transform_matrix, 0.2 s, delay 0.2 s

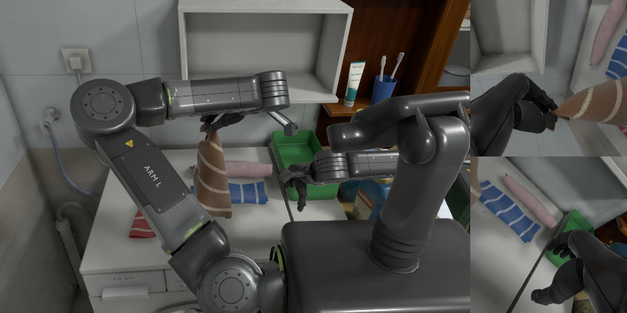R 431 20 133, 8 2 -100, 98 19 8, 75, tips 15 2 124, 21 92 125, 4 92 125, -13 92 121, -28 94 107. L 438 248 352, 10 71 -70, -99 15 0, 0, tips 13 -36 125, 22 -51 126, 4 -50 126, -12 -47 122, -28 -49 110. Base. Camera -301 249 786, 81 -7 -58, -6 -100 3
right matrix: -0.191 0.978 0.081 0.431 0.982 0.191 0.018 0.020 0.002 0.083 -0.997 0.133; gripper: 0.075; thumb: 0.015 0.002 0.124; index: 0.021 0.092 0.125; middle: 0.004 0.092 0.125; ring: -0.013 0.092 0.121; little: -0.028 0.094 0.107
left matrix: -0.102 -0.989 0.103 0.438 -0.693 0.145 0.706 0.248 -0.714 0.001 -0.700 0.352; gripper: 0.000; thumb: 0.013 -0.036 0.125; index: 0.022 -0.051 0.126; middle: 0.004 -0.050 0.126; ring: -0.012 -0.047 0.122; little: -0.028 -0.049 0.110
base: 0.000 0.000 0.000

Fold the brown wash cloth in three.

right matrix: -0.191 0.978 0.081 0.431 0.982 0.190 0.018 0.020 0.002 0.083 -0.997 0.133; gripper: 0.076; thumb: 0.014 0.001 0.124
left matrix: -0.102 -0.990 0.102 0.438 -0.693 0.145 0.706 0.248 -0.713 0.001 -0.701 0.351; thumb: 0.018 -0.066 0.113; index: 0.019 -0.035 0.119; middle: 0.005 -0.041 0.121
